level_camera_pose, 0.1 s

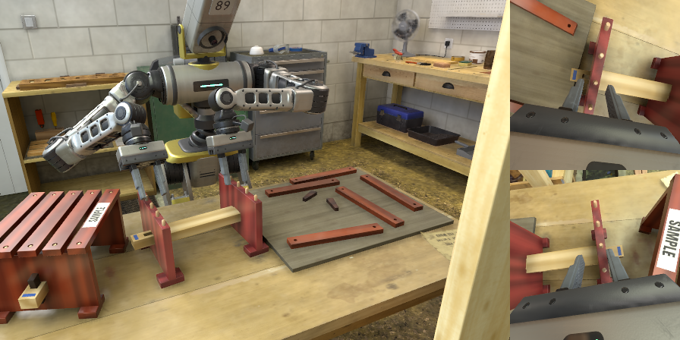R -253 404 841, 31 78 -54, -84 -4 -54, 40. L -56 411 933, 15 95 -28, -88 0 -48, 40. Base. Camera 580, -1 38 92, 100 2 0
R437601460531578446416496446040 L486603483515595472412500452040 B500500500

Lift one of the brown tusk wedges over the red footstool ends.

R444595460533575443423486437032 L494598481514595473410500456034
